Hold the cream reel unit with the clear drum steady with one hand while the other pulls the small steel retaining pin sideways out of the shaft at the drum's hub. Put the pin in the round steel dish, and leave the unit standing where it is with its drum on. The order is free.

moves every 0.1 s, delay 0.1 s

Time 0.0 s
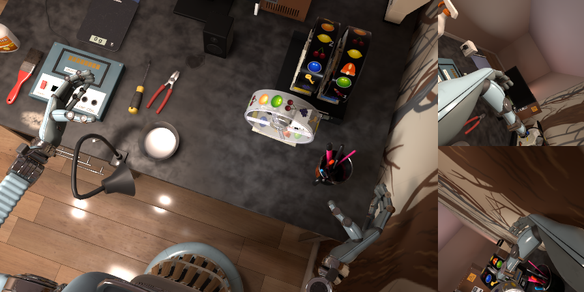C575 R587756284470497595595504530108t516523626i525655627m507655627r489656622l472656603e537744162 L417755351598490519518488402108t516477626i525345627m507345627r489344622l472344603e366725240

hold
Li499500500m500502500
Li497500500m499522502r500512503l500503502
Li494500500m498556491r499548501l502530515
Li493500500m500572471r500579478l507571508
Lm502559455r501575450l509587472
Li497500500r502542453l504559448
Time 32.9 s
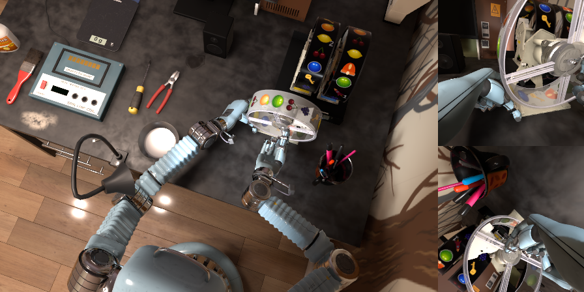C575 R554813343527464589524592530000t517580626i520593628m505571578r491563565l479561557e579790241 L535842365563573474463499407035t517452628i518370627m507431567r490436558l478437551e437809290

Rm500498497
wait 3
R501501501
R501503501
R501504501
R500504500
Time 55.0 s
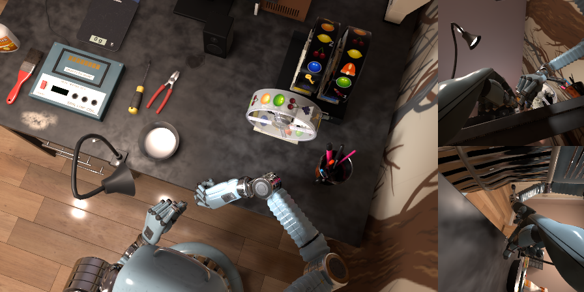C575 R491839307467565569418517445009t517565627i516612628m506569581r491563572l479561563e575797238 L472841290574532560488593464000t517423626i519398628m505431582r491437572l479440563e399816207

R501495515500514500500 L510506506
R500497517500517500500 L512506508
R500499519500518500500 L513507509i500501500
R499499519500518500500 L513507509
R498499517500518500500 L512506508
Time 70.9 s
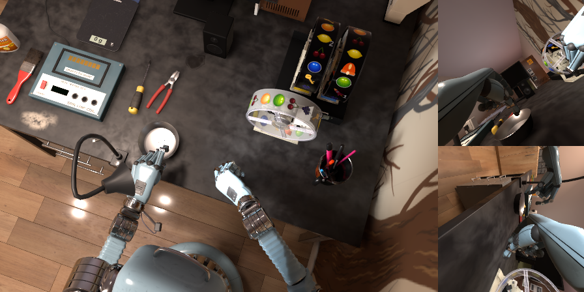C575 R515829317547565560414516549009t517565627i516613627m506569581r491563572l479561563e567812215 L458820325529576558475565428017t517440627i516382627m507431582r491437571l479439563e401816205

hold
hold
hold
hold
hold
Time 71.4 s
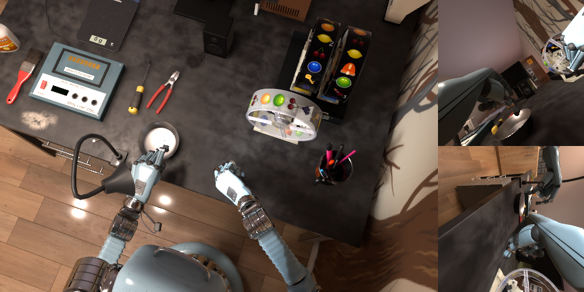C575 R515829317547565560414516549009t517565627i516613627m506569581r491563572l479561563e567812214 L458820325529576558475565428017t517440627i516382627m507431582r491437571l479439563e401816205

hold
hold
hold
hold
hold
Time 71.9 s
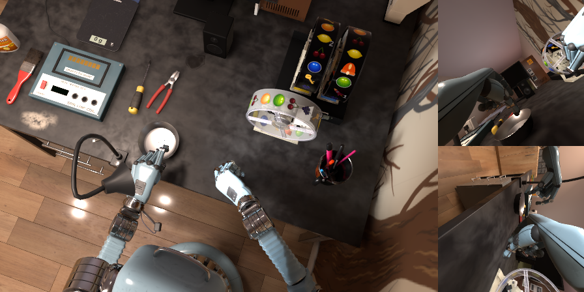C575 R515829317547565560414516549009t517565627i516613627m506569581r491563572l479561563e567812214 L458820325529576558475565428017t517440627i516382627m507431582r491437571l479439563e401816205

done
